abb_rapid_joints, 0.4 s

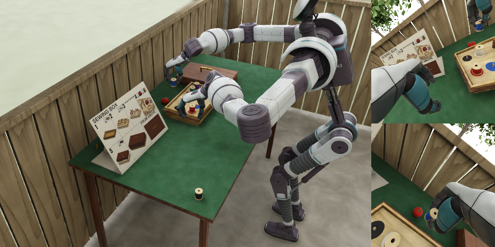R joints 101 21 -81 93 42 -78 66, 813 80 156, 0 -1 -100, 99 11 0, 24, tips 21 33 153, 29 80 154, 6 75 154. L joints 89 83 -77 137 41 -71 78, 557 354 154, 1 -1 -100, -97 -25 -1, 57, tips 21 -19 153, 30 -97 155, 6 -97 155. Torso joints 450. Base. Camera -83 1699 1158, 37 -73 -58, -89 -45 1
T_ROB_R: MoveAbsJ [101.3,21.4,-81.4,92.6,42.5,-77.8,65.7], vmax, fine, tool0;
T_ROB_R: g_MoveTo 24.0;
T_ROB_R: Set_thumb [21.1,33.2,153.1];
T_ROB_R: Set_index [29.2,79.9,154.3];
T_ROB_R: Set_middle [5.5,75.3,154.3];
T_ROB_L: MoveAbsJ [89.3,83.2,-77.4,137.3,40.7,-71.4,78.0], vmax, fine, tool0;
T_ROB_L: g_MoveTo 57.4;
T_ROB_L: Set_thumb [20.9,-19.2,153.4];
T_ROB_L: Set_index [30.1,-97.0,154.6];
T_ROB_L: Set_middle [5.7,-97.1,154.8];
Set_torso [450.1];
Set_base [0.0,0.0,0.0];

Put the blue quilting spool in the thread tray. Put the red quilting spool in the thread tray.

T_ROB_R: MoveAbsJ [100.2,21.3,-81.4,98.2,40.5,-82.8,70.9], vmax, fine, tool0;
T_ROB_R: g_MoveTo 9.4;
T_ROB_R: Set_thumb [21.3,42.1,151.4];
T_ROB_R: Set_index [28.9,74.0,152.7];
T_ROB_R: Set_middle [5.9,72.8,153.3];
T_ROB_L: MoveAbsJ [86.2,94.2,-77.6,138.5,40.2,-66.1,80.6], vmax, fine, tool0;
T_ROB_L: g_MoveTo 57.9;
T_ROB_L: Set_thumb [21.0,-18.9,153.4];
T_ROB_L: Set_index [30.0,-97.2,154.7];
T_ROB_L: Set_middle [5.7,-97.3,154.8];
Set_base [-0.2,0.1,0.0];
